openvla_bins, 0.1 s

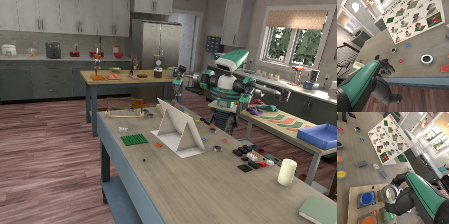R 83 -168 2091, -8 93 35, -37 30 -88, 51, tips 15 14 124, 24 80 125, 6 79 125, -10 43 56, -22 42 51. L 547 -7 1825, -8 93 35, 54 -25 80, 65, tips 15 -7 124, 24 -86 126, 6 -87 125, -10 -41 66, -21 -39 60. Base. Camera 770, 8 -94 -34

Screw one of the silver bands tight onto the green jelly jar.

125 129 131 128 115 123 96 128 128 128 128 128 128 128 128 128 128 128 128 128 128 128 128 128 128 128 128 128 173 128 128 128 128 128 128 128 128 128 128 128 128 128 128 128 128 128 128
